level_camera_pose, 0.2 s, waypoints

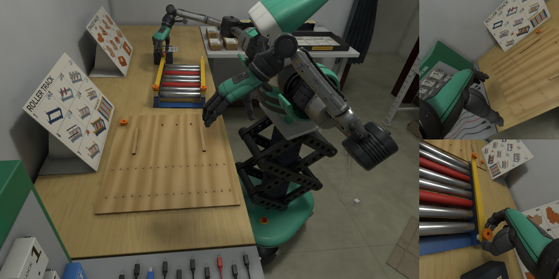R -231 603 1523, -1 100 0, -52 0 -86, 31, tips 15 24 124, 24 70 125, 6 70 125, -10 40 66, -22 39 59. L 68 408 613, 0 100 0, 99 0 11, 96, tips 15 12 123, 21 -106 124, 4 -106 125, -13 -107 122, -28 -104 102. Base. Camera 710, 3 62 78, 100 -4 0
R442651631499600500448500414031t500500500i500500500m500500500r500500500l500500500 L517602403500600500599500511096t500500500i500500500m500500500r500500500l500500500 B500500500

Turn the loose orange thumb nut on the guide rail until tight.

R437651631500600501448501414031l500499500
